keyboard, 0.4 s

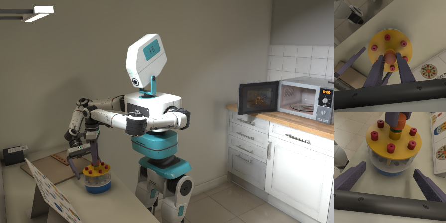R -441 717 1359, 52 64 -57, -74 -1 -67, 128. L -389 619 1304, -1 100 0, 10 0 -100, 32. Base. Camera 778, -1 27 96, 100 3 0

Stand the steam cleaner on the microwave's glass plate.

R> a40 r80 w6 k8 e4 l6 L> a6 r43 s9 q2 x32
